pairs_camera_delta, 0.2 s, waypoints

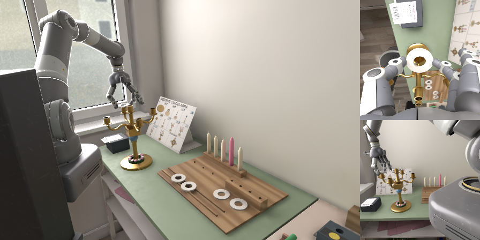R -311 -91 1334, 9 94 32, 89 -22 40, 60, tips 0 -44 176, 30 98 176, 0 40 178, -30 95 176. Base. Camera 1405, -5 -94 -33

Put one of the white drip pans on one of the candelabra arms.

position x=+0 y=+7 z=+2 grip=-15 thumb thumb_x=+0 thumb_y=+10 thumb_z=-2 index index_x=+0 index_y=+0 index_z=+0 middle middle_x=+0 middle_y=-16 middle_z=-3 ring ring_x=+0 ring_y=+0 ring_z=+0 | base forward=+0 left=+0 turn_left=+0.0
